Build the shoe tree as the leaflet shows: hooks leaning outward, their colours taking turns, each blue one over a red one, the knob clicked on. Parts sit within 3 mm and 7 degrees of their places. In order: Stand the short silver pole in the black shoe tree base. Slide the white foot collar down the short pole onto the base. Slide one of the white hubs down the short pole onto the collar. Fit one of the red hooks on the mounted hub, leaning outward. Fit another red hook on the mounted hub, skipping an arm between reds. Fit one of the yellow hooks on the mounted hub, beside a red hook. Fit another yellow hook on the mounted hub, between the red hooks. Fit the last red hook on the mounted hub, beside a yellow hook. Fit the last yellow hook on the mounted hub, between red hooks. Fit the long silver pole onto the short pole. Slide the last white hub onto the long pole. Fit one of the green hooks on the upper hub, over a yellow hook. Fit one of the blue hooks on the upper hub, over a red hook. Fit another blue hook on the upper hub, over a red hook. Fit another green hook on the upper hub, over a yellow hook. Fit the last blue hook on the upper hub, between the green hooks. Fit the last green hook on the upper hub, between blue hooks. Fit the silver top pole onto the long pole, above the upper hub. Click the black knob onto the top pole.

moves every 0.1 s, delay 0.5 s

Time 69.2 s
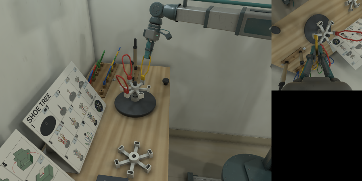C535 R516626501478593470445463425005e550572506

hold
hold
R500500500500500500518
hold
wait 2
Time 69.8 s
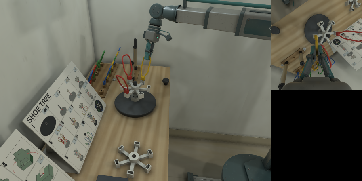C535 R516626501478593470445463425005e550573506

hold
hold
R500499501
R501496502
R502491503
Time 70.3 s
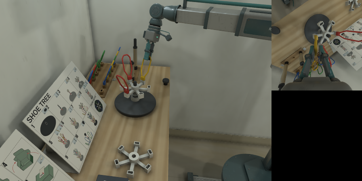C535 R516626501478593470445463425024e550573506

R504485505
R505481506
R505480507
R502482511
R495487518
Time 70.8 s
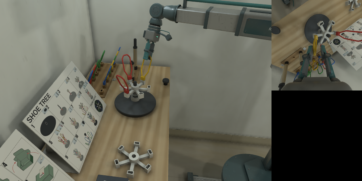C535 R516625501478593470445463425024e550572506

R485493530499504500500
R475500543498510499500
R468504554497517498500
R464508558496522498500
